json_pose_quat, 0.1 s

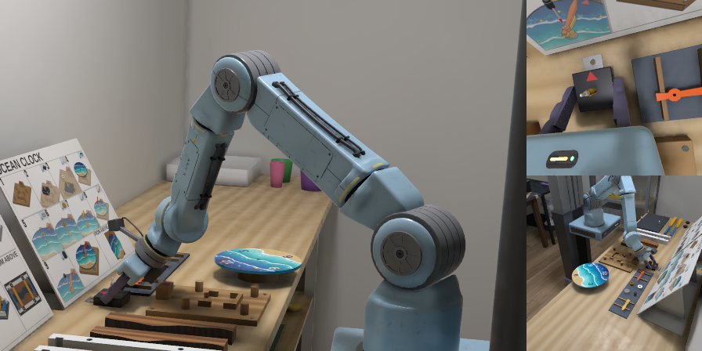R 616 -276 21, 64 -1 -77, -3 -100 -1, 55. Base. Camera 118 1311 534, 14 -98 -17, -99 -15 5
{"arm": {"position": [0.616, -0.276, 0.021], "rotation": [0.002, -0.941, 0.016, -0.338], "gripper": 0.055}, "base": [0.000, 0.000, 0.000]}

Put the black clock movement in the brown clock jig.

{"arm": {"position": [0.616, -0.276, 0.033], "rotation": [0.002, -0.941, 0.015, -0.338], "gripper": 0.045}}
